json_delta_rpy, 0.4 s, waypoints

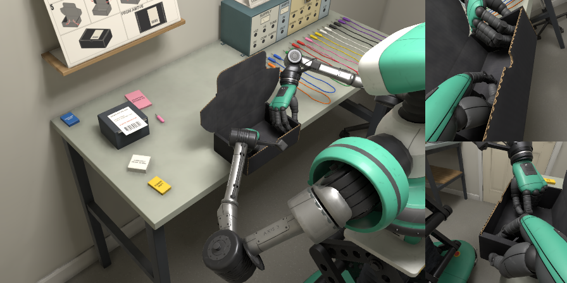R 417 -94 886, -54 5 -84, 0 100 5, 4, tips 14 44 123, 20 63 125, 4 63 123, -12 62 121, -28 62 109. L 444 75 854, 7 -7 -100, -58 81 -9, 0, tips 33 -78 95, 29 -110 121, 5 -40 64, -10 -38 59, -22 -37 55. Base. Camera -211 848 1862, 53 -50 -68, -69 -73 0

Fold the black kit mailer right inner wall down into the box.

{"right": {"position": {"x": 3.8, "y": -2.2, "z": -0.2}, "rotation": {"roll": -0.2, "pitch": 0.2, "yaw": -0.3}, "grip": 0.01, "thumb": {"thumb_x": 4.3, "thumb_y": 25.6, "thumb_z": -12.9}, "index": {"index_x": 0.1, "index_y": -16.1, "index_z": -5.9}, "middle": {"middle_x": 0.1, "middle_y": -2.7, "middle_z": -0.9}, "ring": {"ring_x": 0.2, "ring_y": -1.5, "ring_z": -0.4}, "little": {"little_x": 0.8, "little_y": -0.8, "little_z": -0.1}}, "left": {"position": {"x": 1.5, "y": -1.7, "z": 17.7}, "rotation": {"roll": 2.7, "pitch": 1.8, "yaw": -0.2}, "thumb": {"thumb_x": -0.1, "thumb_y": -0.3, "thumb_z": 0.3}, "index": {"index_x": 0.1, "index_y": 12.9, "index_z": 3.9}, "middle": {"middle_x": 0.0, "middle_y": 0.3, "middle_z": 0.8}, "ring": {"ring_x": 0.1, "ring_y": 0.6, "ring_z": 0.3}, "little": {"little_x": 0.4, "little_y": 0.1, "little_z": 0.7}}, "base": {"forward": -0.1, "left": -0.1, "turn_left": 0.0}}
